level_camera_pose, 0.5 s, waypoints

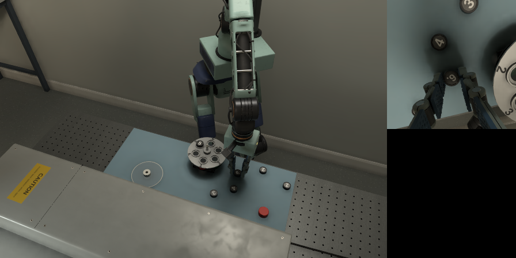R 128 901 648, 1 100 -1, -93 1 38, 24. Camera 941, -2 73 68, 100 2 0
R532725412501600499407501538024

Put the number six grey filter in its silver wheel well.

R516707413501600499415501553014
